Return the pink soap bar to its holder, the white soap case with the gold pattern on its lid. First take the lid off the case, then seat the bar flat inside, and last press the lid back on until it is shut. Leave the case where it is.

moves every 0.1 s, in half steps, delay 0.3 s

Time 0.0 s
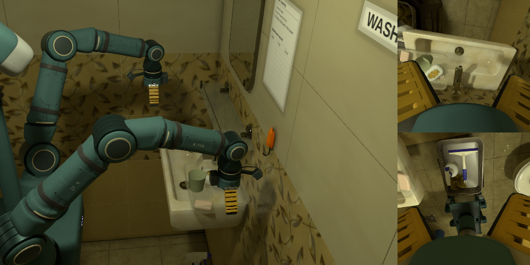C532 R531707490500600500516500401087e455636461 L465686612500600500484500599087e393620569

hold
R500504500 L500504500
R500516500e500516500 L500516500e500516500
R500532500e500534500 L500532500e500534500
R500546500e500546500 L500548500e500546500
R500556500e503548501 L500556500e501546502
R500554500e503546501 L500554500e501544502
R500546500e500542500 L500544500e500542500
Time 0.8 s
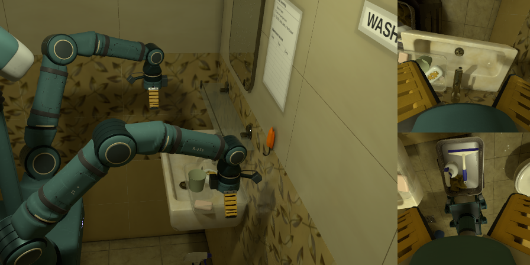C532 R531713490500600500516500401087e455642461 L465692612500600500484500599087e394626570

R500540500e500542500 L500540500e500542500
R500540500e500542500 L500540500e500542500
R500540500e500542500 L500540500e500542500
R500542500e500544500 L500542500e500544500
R500538500e500542500 L500538500e499544498
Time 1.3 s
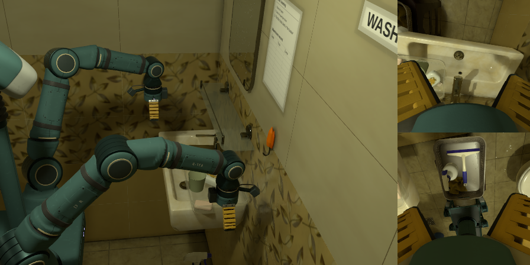C532 R531725490500600500516500401087e455653462 L465704612500600500484500599087e394637570

R500530500e497540499 L500530500e499540498
Re497522499 L500514500e499524498
hold
hold
hold
